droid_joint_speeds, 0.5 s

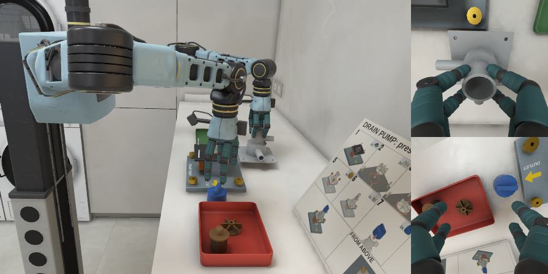R joints 110 57 -113 111 98 -80 -19, 450 -235 141, 0 0 -100, 34 94 0, 90, tips 19 -53 131, 19 53 131, -19 55 132, -19 -54 132. L joints 89 13 -92 50 90 -87 -52, 609 111 118, 1 0 -100, -2 100 0, 20, tips 20 16 128, 19 -20 130, -19 -20 130, -19 20 130. Torso joints 802. Base. Camera 377 -920 463, 4 94 -34, 100 -3 4

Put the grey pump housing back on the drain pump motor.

[0.00, 0.00, 0.00, -0.01, 0.00, 0.00, 0.00, 0.55, 0.000, 0.037, 0.000, 0.000, -0.034, 0.000, 0.000, -0.035, 0.000, 0.000, 0.035, 0.000, 0.30, 0.14, 0.11, 0.71, 0.19, -0.27, 0.58, 0.96, 0.000, 0.000, 0.000, 0.002, 0.000, -0.002, 0.002, 0.000, -0.001, 0.001, -0.001, -0.002, -0.002, 0.000, 0.000, 0.000]
